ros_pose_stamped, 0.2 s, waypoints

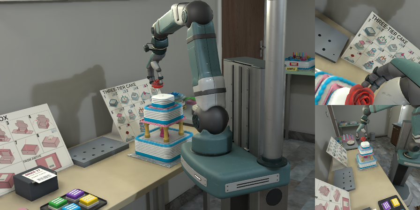R 85 -483 1093, -13 26 -96, 19 -94 -29, 44, tips 15 17 124, 24 76 125, 6 76 125. Base. Camera 574 1073 1413, -29 -92 -25, -95 31 -5
pose: {position: {x: 0.0849, y: -0.4829, z: 1.0934}, orientation: {x: -0.983, y: -0.106, z: 0.052, w: 0.140}}
gripper: {position: 0.0442}
thumb: {thumb_x: 0.0153, thumb_y: 0.0167, thumb_z: 0.1241}
index: {index_x: 0.0240, index_y: 0.0763, index_z: 0.1255}
middle: {middle_x: 0.0063, middle_y: 0.0757, middle_z: 0.1254}
base: {forward: 0.0000, left: 0.0000, turn_left: 0.000}

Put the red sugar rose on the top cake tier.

pose: {position: {x: 0.0700, y: -0.4726, z: 1.0899}, orientation: {x: -0.984, y: -0.094, z: 0.052, w: 0.145}}
gripper: {position: 0.0292}
thumb: {thumb_x: 0.0159, thumb_y: 0.0226, thumb_z: 0.1235}
index: {index_x: 0.0231, index_y: 0.0726, index_z: 0.1246}
middle: {middle_x: 0.0063, middle_y: 0.0723, middle_z: 0.1243}
